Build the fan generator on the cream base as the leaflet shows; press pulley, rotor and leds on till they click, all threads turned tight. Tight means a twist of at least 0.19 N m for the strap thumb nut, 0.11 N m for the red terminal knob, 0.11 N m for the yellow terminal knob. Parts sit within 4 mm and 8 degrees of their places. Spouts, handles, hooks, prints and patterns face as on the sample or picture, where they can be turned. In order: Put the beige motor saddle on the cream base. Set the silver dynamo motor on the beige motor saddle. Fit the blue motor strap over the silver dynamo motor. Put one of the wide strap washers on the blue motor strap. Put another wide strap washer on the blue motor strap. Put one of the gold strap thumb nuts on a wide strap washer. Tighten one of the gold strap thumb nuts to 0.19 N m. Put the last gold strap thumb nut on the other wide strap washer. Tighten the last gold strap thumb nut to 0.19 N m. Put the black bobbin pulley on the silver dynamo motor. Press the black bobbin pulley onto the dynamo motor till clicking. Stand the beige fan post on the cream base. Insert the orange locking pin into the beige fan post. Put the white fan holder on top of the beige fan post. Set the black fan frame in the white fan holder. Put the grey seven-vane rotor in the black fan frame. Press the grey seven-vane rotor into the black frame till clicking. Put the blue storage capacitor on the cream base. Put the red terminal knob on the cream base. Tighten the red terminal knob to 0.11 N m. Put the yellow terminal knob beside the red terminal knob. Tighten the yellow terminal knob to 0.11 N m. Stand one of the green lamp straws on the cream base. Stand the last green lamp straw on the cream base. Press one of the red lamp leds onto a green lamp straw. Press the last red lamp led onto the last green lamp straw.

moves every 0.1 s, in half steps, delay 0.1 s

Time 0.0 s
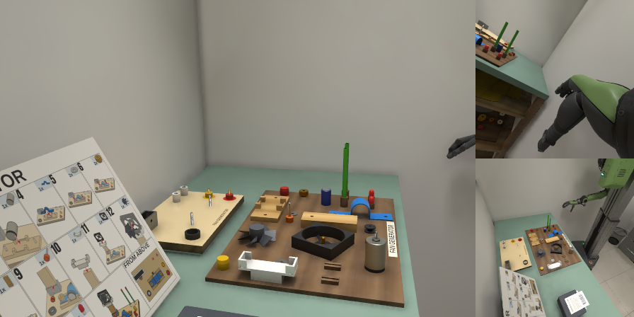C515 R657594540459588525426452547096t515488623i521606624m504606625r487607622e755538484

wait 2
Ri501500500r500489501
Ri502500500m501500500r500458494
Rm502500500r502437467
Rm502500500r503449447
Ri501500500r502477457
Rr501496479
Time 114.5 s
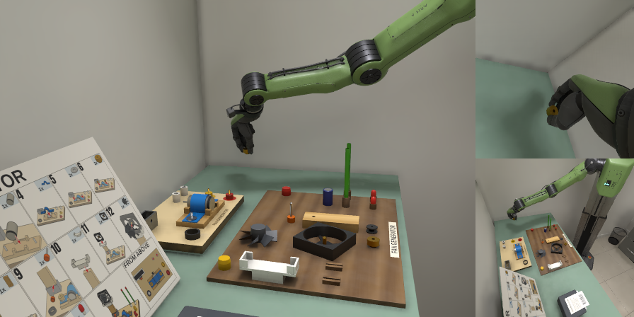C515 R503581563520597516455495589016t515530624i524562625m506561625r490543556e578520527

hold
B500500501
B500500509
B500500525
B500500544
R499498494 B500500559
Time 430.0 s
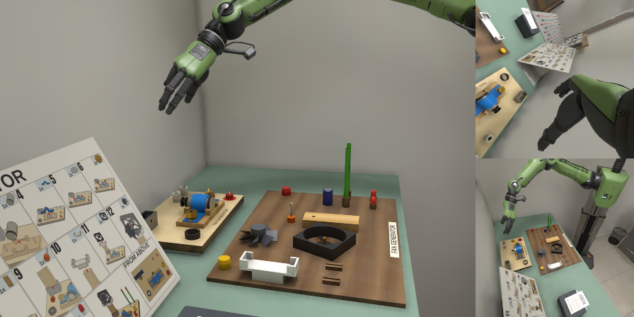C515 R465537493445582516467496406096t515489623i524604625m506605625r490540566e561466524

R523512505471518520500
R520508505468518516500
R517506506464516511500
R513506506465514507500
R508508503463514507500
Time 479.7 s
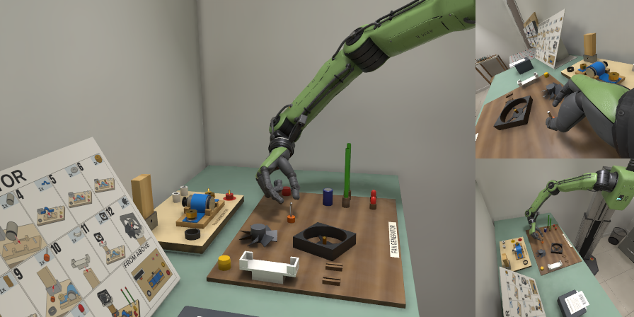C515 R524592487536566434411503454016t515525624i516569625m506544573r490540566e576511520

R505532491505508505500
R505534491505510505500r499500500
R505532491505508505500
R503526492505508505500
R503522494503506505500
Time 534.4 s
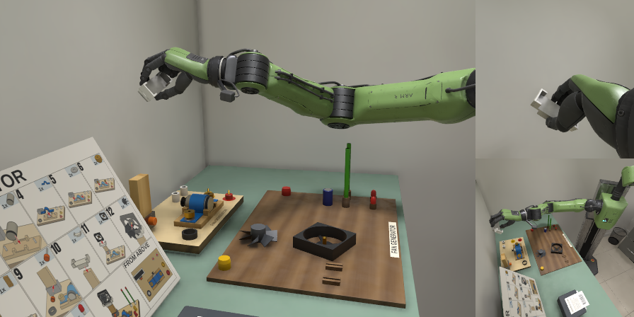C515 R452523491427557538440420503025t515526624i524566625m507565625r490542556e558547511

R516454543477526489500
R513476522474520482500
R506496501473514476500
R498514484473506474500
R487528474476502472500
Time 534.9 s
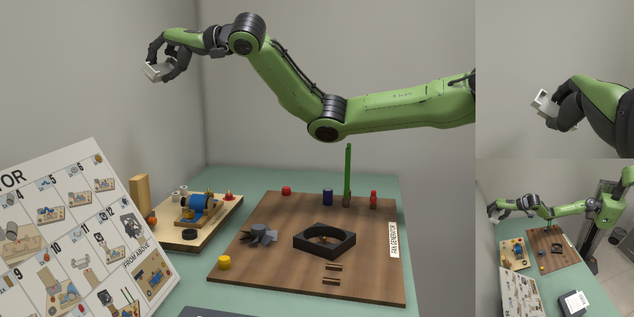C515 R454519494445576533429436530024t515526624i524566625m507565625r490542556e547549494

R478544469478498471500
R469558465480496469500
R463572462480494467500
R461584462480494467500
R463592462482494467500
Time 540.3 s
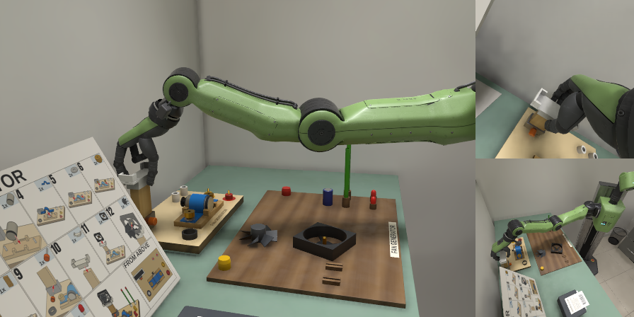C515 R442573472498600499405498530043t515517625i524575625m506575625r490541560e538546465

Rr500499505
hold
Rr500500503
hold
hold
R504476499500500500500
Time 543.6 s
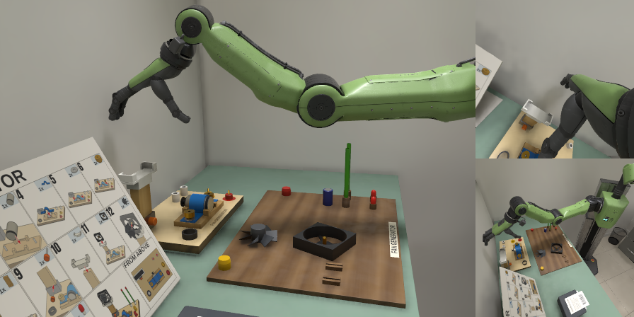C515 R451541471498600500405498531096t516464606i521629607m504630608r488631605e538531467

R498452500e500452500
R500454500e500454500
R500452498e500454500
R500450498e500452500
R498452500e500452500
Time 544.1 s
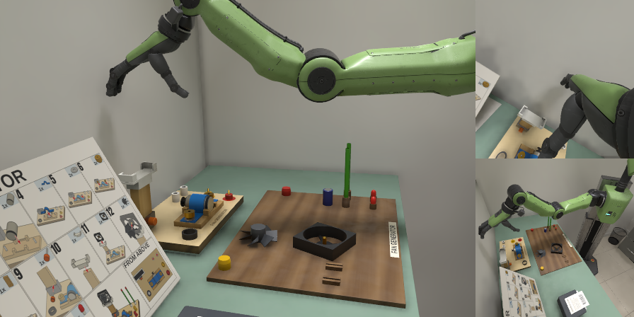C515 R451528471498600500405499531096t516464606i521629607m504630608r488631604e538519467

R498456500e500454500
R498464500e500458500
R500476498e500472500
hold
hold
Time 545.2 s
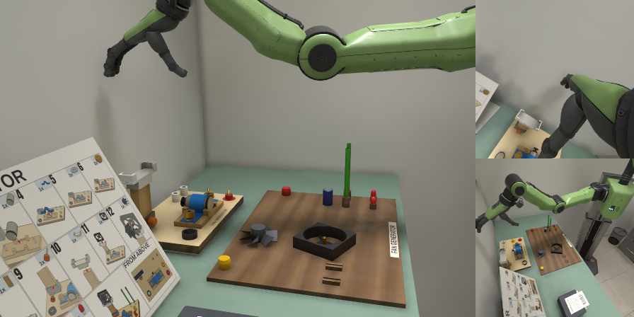C515 R453525469500600506405498531096t515468611i521624612m504625613r488626609e538516467

R551578457521500497500t500509507i500488509m500488509r500488509
R559580454516500498500t500506504i500494504m500494504r500494504
R565576455512502500500t500504502i500494503m500495503r500495503
R569572455506506503500t500504501
R573572456501508504500t500500501i500498501
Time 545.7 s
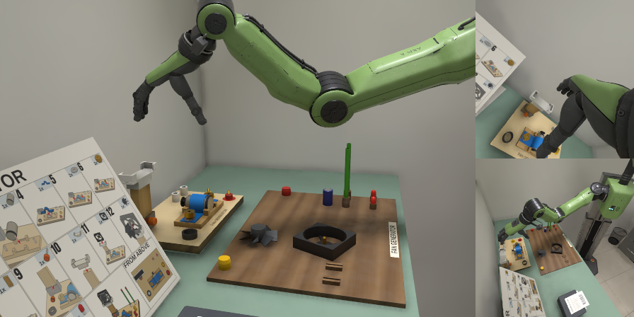C515 R466543459500598519405494531096t515479618i521613620m504614621r488614618e546540470

R575570458497508506500t500501499i500495502m500496501
R575568458495508507500t500498499i500500501m500499500
R575568456491506507500t500502501i500501500
R575566456487506506500t500501501m500502500
R575564454483506506500
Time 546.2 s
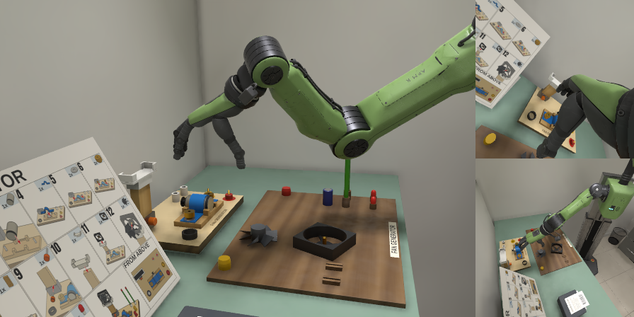C515 R486562448495599515408489537096t515480619i521611621m504611622r488613618e558557476

R577562456481506507500
R584560461477508507500
R589558472477512505500
R593554487477514505500
R595552501477516505500
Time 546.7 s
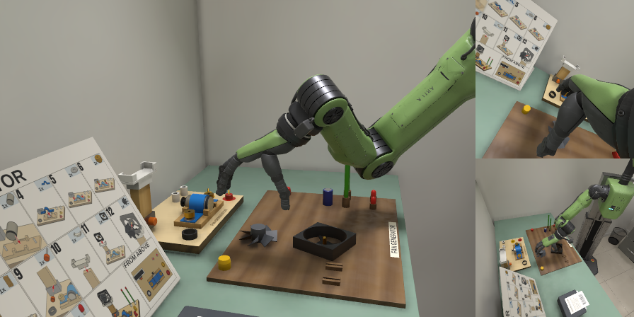C515 R509579439488599495412492547096t515482619i521612621m504613622r488613618e574569483

R596548518479520503500
R597542532481524503500
R589534543485524504500
R582528548488524502500
R567520544492520503500
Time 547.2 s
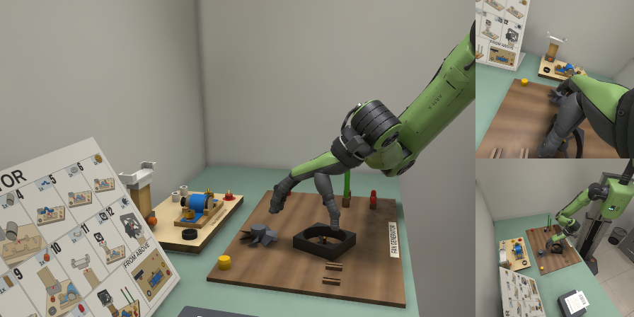C515 R530588446482597484422496563096t515482619i521612621m504613622r488613618e591569502

R552512536494514501500
R530506518498508500500
hold
R500502498
R498502500500500500500
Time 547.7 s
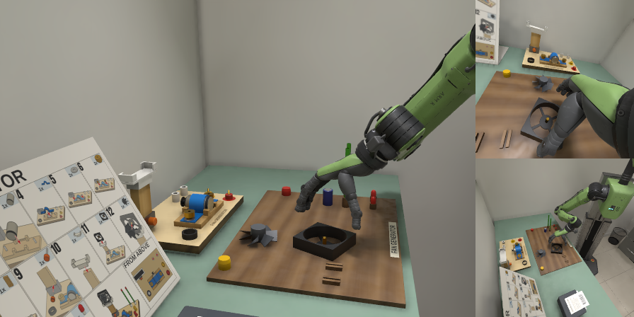C515 R539590452479596482428498570096t515482619i521612621m504613622r488613618e595565509

hold
hold
R500512500
R498526500498498498500
R498534498496498497500
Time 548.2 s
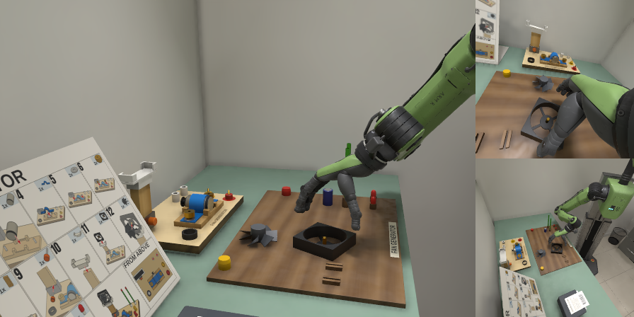C515 R539592452480596481428498569096t515482619i521612621m504613622r488613618e596565510

R496534497496498497500
R498532498496498497500
R498528498498498498500
R498520498498500498500
R498516498498500498500
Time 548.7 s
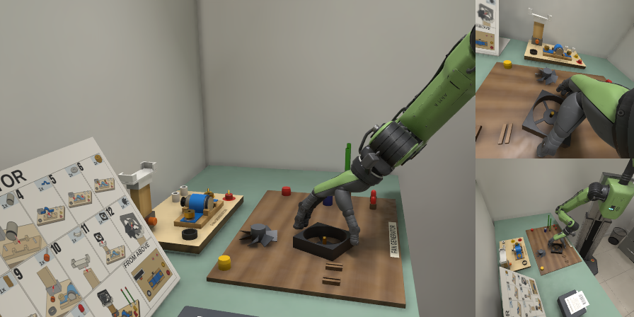C515 R539600452483596478427502568096t515482619i521612621m504613622r488613618e599566510

hold
hold
hold
Rt500505503i500495503m500494503r500495503
hold
R500500500t500505503i500493503m500494502r500494503
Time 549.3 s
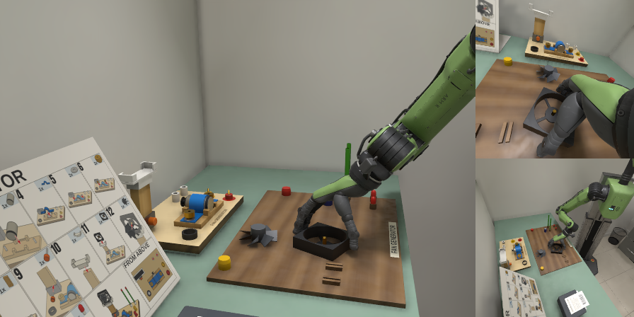C515 R539601451483596477427503568096t515483621i521610622m504610624r488611620e600566510

Rt500506502i500493502m500494501r500494501
Rt500505502r500494500
Rt500505502i500496501r500495500
Ri500493500m500494500r499494500
Rt500504500r499494500
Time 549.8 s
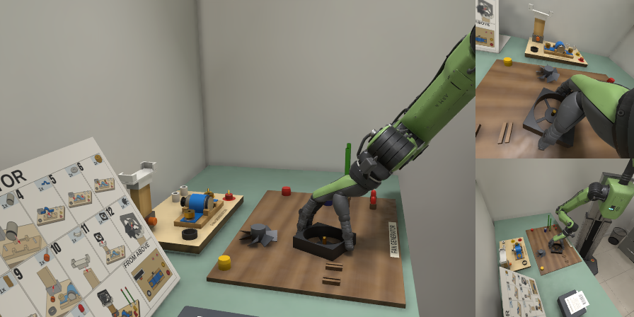C515 R538601452483596478427503568096t515491624i521601625m504604625r488603621e599566510

Rt500501500i500501500m500494500r500494500
Rm500494500r500494501
Rt500499500r500493501
Rt500511502i500494501m500499500r500498501
Rt500527503i500485501m500496500r500497501
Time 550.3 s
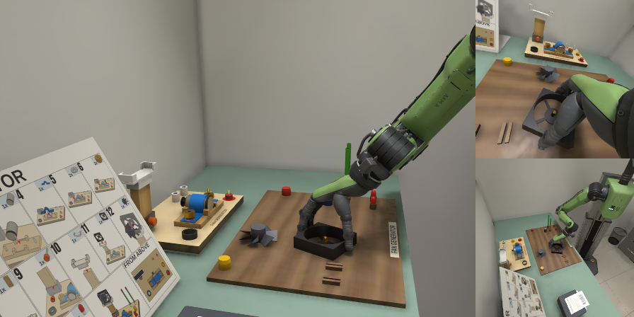C515 R538601452483596478427503568093t515491624i521600626m504597625r488597621e599566510

Rt501541501i499478501m500492500r500496501
Rt501541500i499478501m500488500r500494501
Rt501539499i499477501m500487500
Rt500539499
Ri500476501
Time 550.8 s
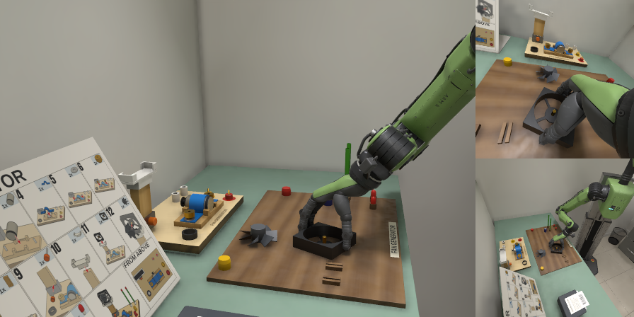C515 R538601452483596478427503568086t516496625i521597625m504598625r488598622e599566510

hold
R496490499502498502500
R488468502507496507500
R477452505513488510500
R467452505516478512500
R461460507520472513500t499538499m500486500
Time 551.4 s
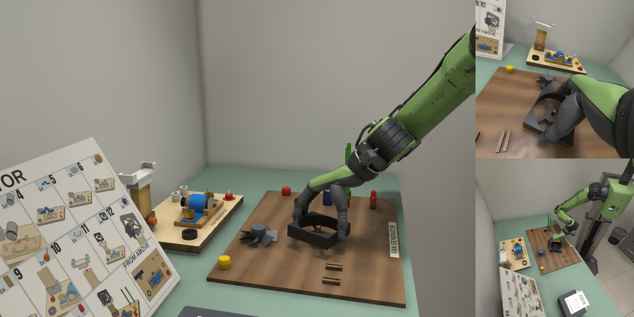C515 R533592453478596485420491559086t516496625i521597625m504598625r488598622e593562512

R459462506522470513500
R457462506522470513500
R457462506524470514500
R456462508526472514500
R458462508527474512500
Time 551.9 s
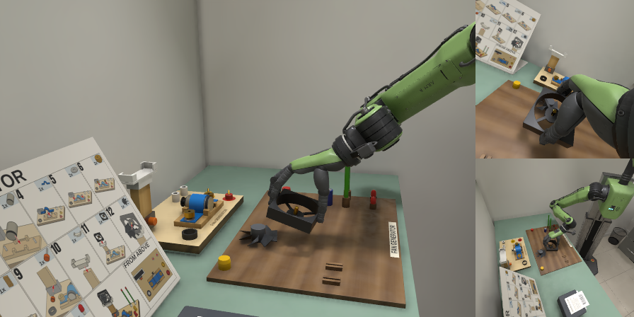C515 R521583455470595499410472532086t515496625i521597625m504598625r488598622e583549518

R459462506527474512500
R457462504529474512500t498538499
R457462506529476512500
R457462506529476512500
R457460506531478510500
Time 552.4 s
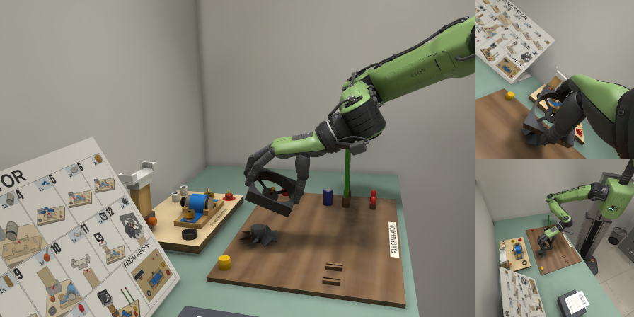C515 R510573458459590515409458502086t514496624i521597625m504598625r488598622e574533521

R455460506533478511500
R455460506533480511500
R452460507533480511500
R451458507533482511500
R449456507533482511500
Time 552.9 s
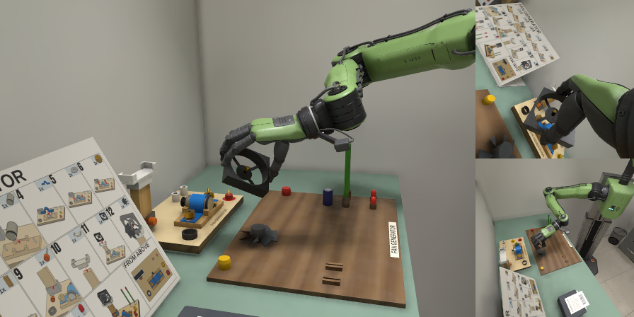C515 R498564460449580531414454476086t514496624i521597625m504598625r488598622e568520521

R447454507533482511500
R444454508535482511500
R438450507535482511500e485456492
R434446509533482511500e489474494
R428444510533482513500t501538499m501486500r500494500e493468493
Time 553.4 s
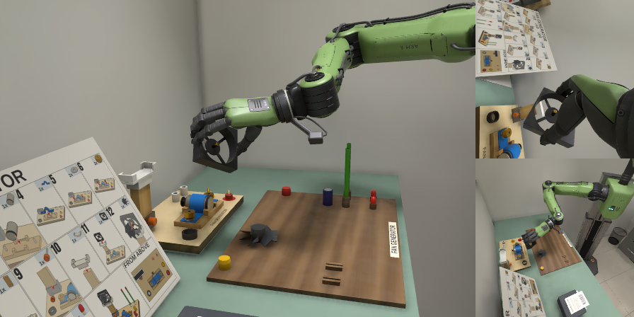C515 R482551463436564543424459449086t514496624i521597625m504598625r488598622e564509519

R422438511533480513500e484436486
R420436511531476510500e488438486
R417430513529474510500
R421432515527474510500
R427438518527472508500
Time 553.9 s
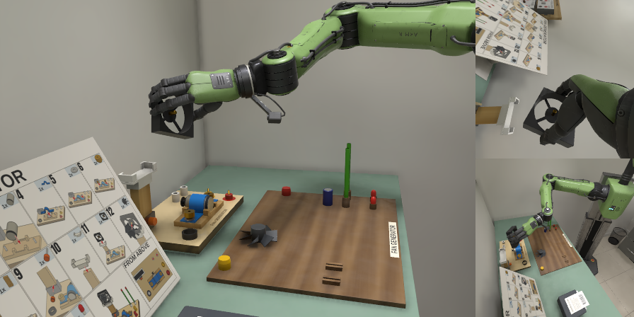C515 R461534467422545543441469425086t514496624i521597625m505598625r488598621e561496516

R435442517527472506500
R447446519528474504500
R457452516530476504500
R466460515530478504500
R472470510528482502500
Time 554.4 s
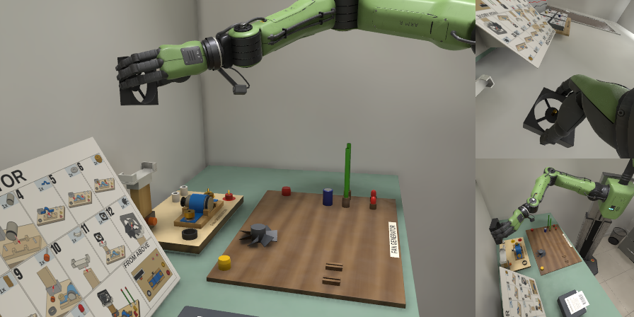C515 R446520471411530534463492408086t514496624i521597625m505598625r488598621e560486512

R477474505524486501500
R488482500516492500500
hold
R500498500502500500500
hold
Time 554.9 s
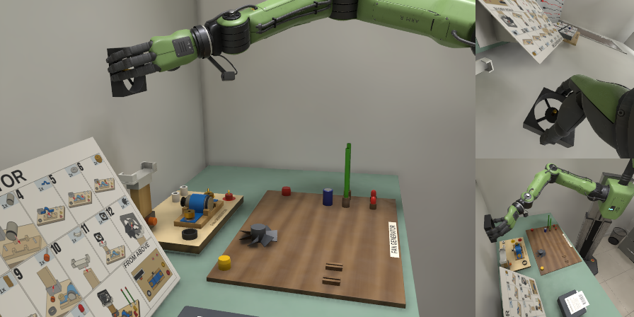C515 R444517471409527532467501405086t514496624i521597625m505598625r488598621e559481509

Rt501537499i499475501r500493501
R500502500
R502512498e500512500
R502526500e500526500
R500540500e500538500
R498550500e500546500
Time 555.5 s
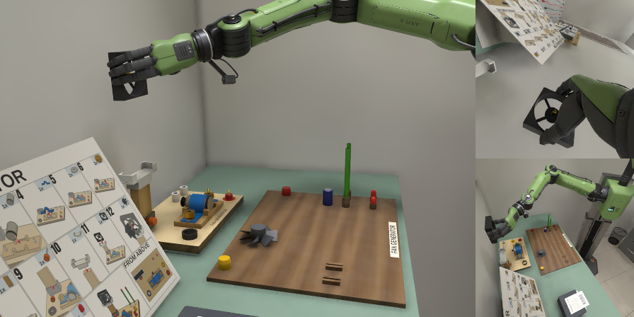C515 R444520472409527532467501406086t515496624i521597625m505598625r487598621e559486509

R498558498e498550500
R500554498e500548500
R500548498e500546500
R498546500e500546500
R498548500e500546500
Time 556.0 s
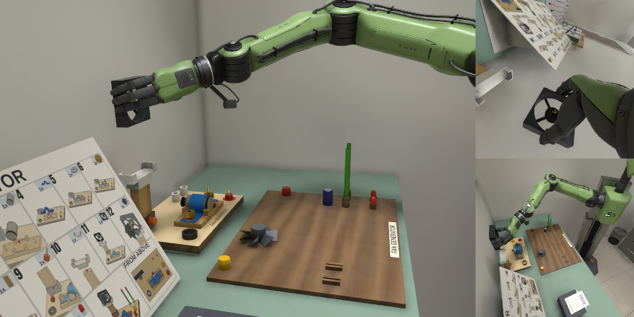C515 R444534472409527532467502406086t515496624i521597625m505598625r487598621e559499509

R498548498e500546500
R498548498e500546500
R498548498e500546500
R498546500e500546500
R498540500e500544500
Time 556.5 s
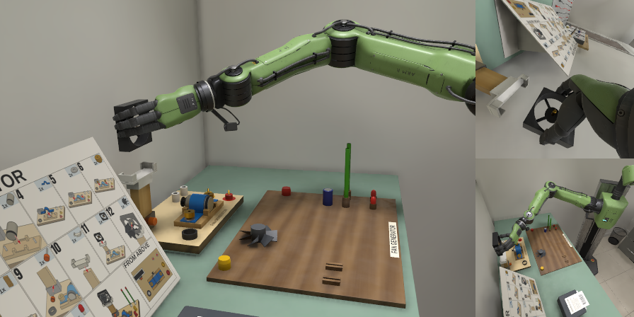C515 R444547472409527532467502406086t515496624i521597625m505598625r487598621e558511509

R498526500e500534500
R500510498
hold
Rt499537499i500474501
hold
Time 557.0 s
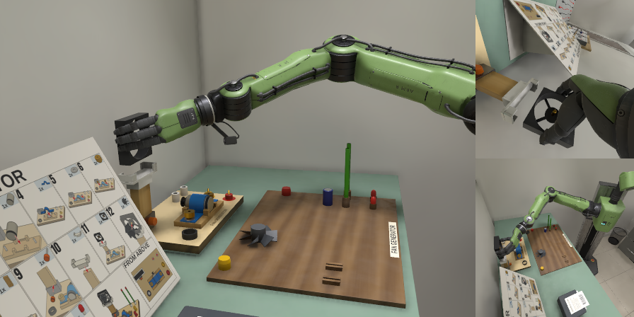C515 R444551471409527532467501406086t515496624i521597625m505598625r487598621e559516509

hold
R502498498498500500500
R503494494
hold
R502498498500500500500
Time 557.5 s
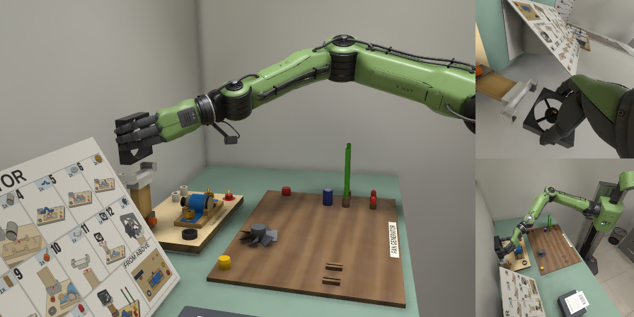C515 R444550471409527532467500406086t515496624i521597625m505597625r488598622e559515509

hold
hold
hold
R502508498500500500500e500510502
R502520498e500522502
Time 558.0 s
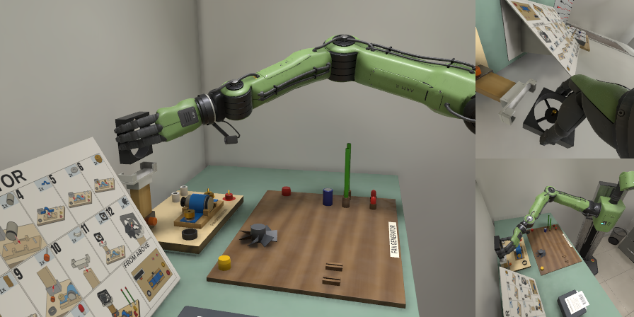C515 R444551471409527532467500405086t515496624i521597625m505597625r488598622e559516509

R500530500e500530500
R498524500e500524500
R500510500
hold
hold
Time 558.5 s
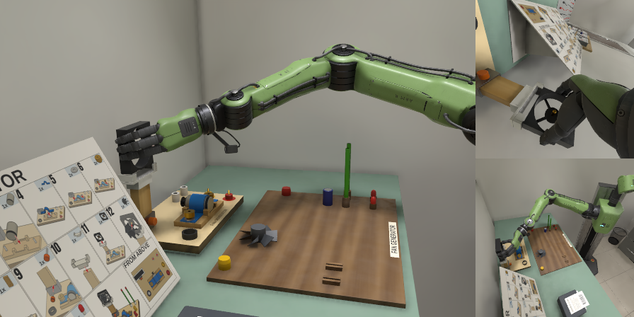C515 R444556471409527531467500405086t515496624i521597625m505597625r488598622e559521509

hold
hold
R500502500
R502508498e500508500
R502518498e500518500
R500520500e500520500
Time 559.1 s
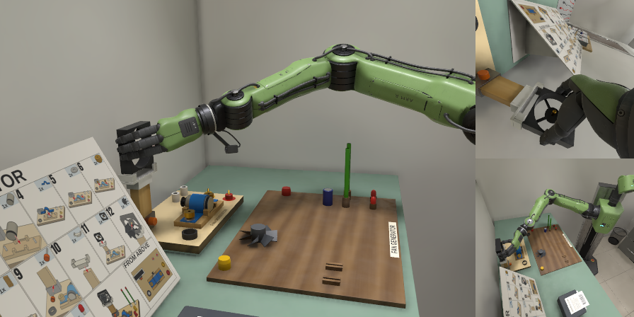C515 R444556471409526532467500406086t514496624i521597625m504597625r487598622e559522510

R498518500e500514500
Rt505537500r501494500
hold
hold
R498510502t507538500i500475501r501493501
R498504502e500496502
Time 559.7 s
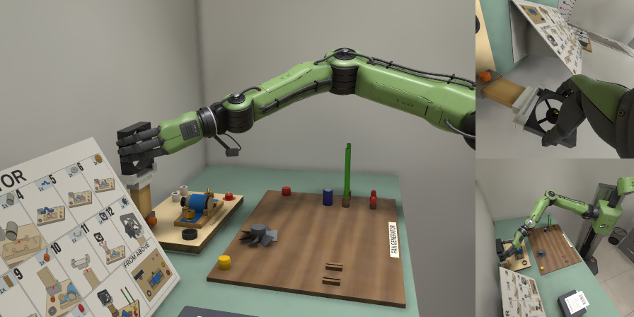C515 R444557471409526532467500406086t511496624i520596625m504597625r487598621e559523509

R500496502t508538500m500487500e500488502
R500494502
hold
hold
hold
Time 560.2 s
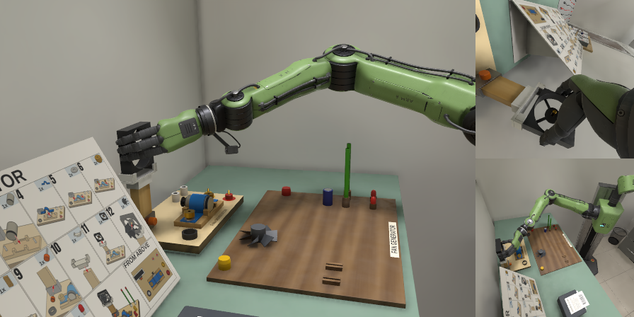C515 R444556471409527532467501405086t515495624i521596626m504597625r488597621e559521509

R500494500496502501500
R500490498
R502490498496502501500
hold
R504492499
hold
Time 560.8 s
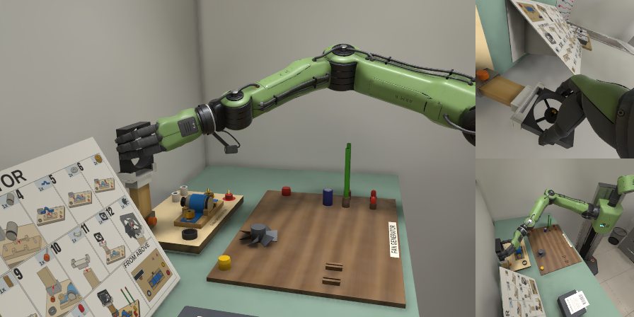C515 R444556471409527532466499406086t517495624i522596626m505597625r488597622e559521509

hold
R504490499t501539500i498475501r499496500
R504484499
R504484499
hold
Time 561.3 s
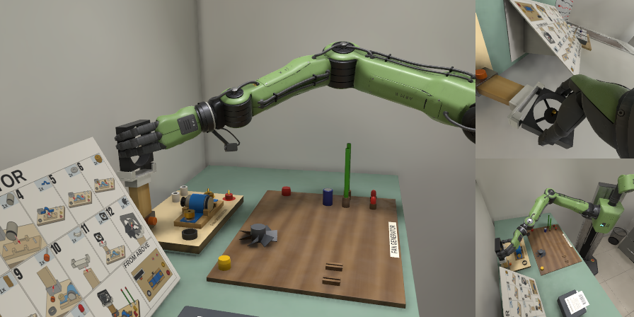C515 R444554471409527532466499406086t517494624i522596626m505596626r488596621e559519509

hold
Rt499539500m500489500r500495500
hold
hold
R498502498502498500500
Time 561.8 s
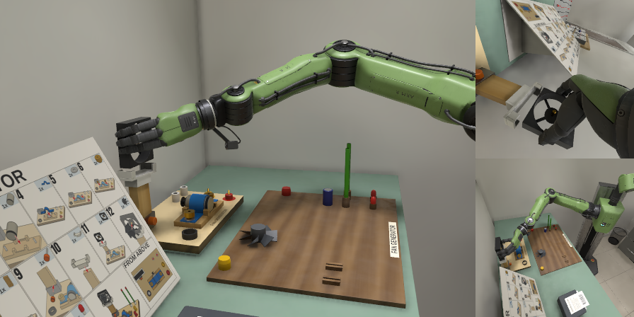C515 R444553471409527532466498406086t517495624i520596626m504596626r487596621e559519509

R497502494504498499500
Rt498538499r501494500
hold
hold
hold
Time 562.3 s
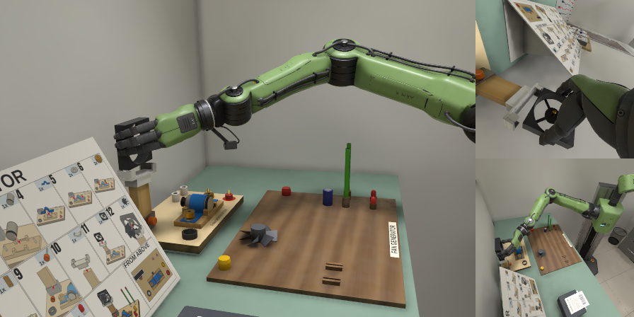C515 R444553470409527532467500406086t515495624i520596626m504597626r487597621e558518508

hold
hold
R500508500e500506500
R500522500e500520500
R500530500e500528500
R500526500e498522498
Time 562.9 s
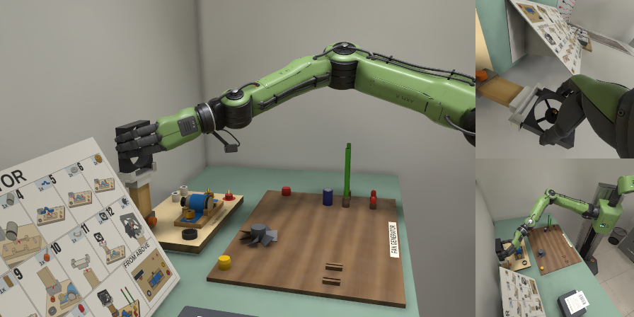C515 R444556470409527532467500406086t515496624i520597626m504597626r487597621e558522508

R498516500
Rt498538499i502474500r501493501
hold
hold
R498508502
R498500502e497488495
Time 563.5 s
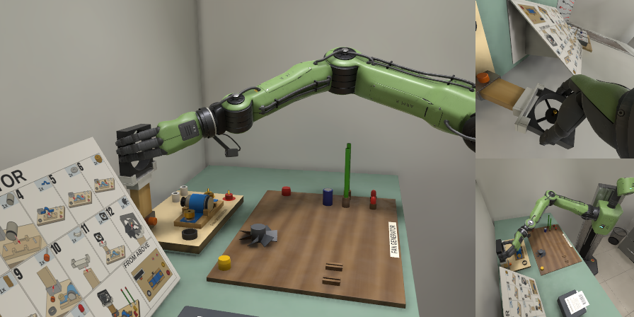C515 R444557470409526532467499406086t515496624i520597625m503597626r487597621e559523509

R496492499t497537499i501474501m502488499r501494500e497476494
R498488500e497474494
hold
R500494500
hold
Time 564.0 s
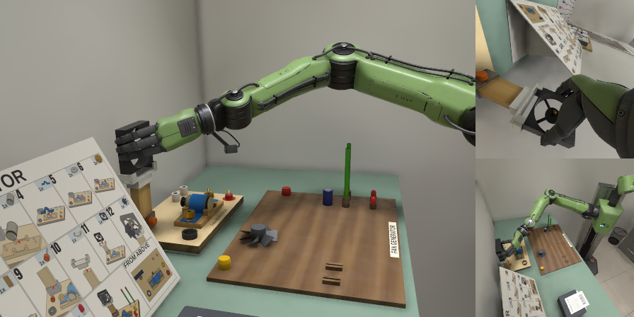C515 R444556470409527532467500406086t513496624i522596626m505597625r488597621e558520508

R500498500500500500500
Rt501538500r499492501
hold
R499494504496500499500
R499494506494500499500
hold
Rt502538500i499476501r499493501
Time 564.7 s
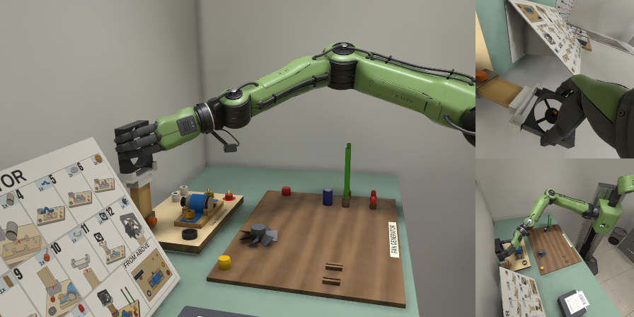C515 R443555471409528531467498406086t513495624i522596626m505597625r488597621e558520508

R502496500
hold
hold
R502496500498500502500
R504496503
hold
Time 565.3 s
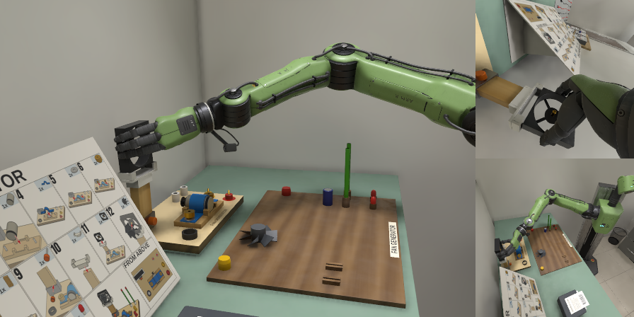C515 R443555471409528531467498406086t514495624i522596626m505597625r488597621e559521509

R502498500t502538500i498475501r499494500
hold
hold
R502496500
R502492500e500494500
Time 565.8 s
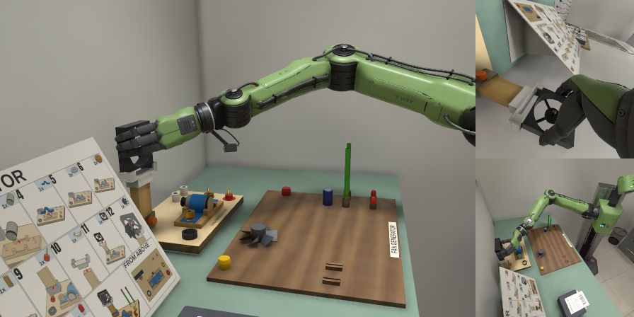C515 R444555471409528531467497406086t516495624i520596626m504596625r487596621e559521509

R502490500e500490500
R500492498
hold
R500500500
hold
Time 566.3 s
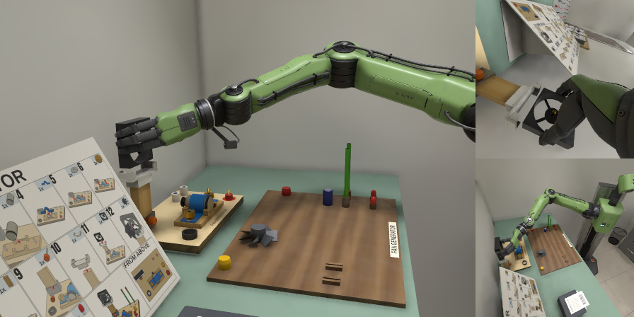C515 R444553471409528531467497406086t516495624i520596626m504596625r487596621e559520509

Rt499538500m500489500r500494501
hold
R502502498
R502504500500502500500
hold
hold
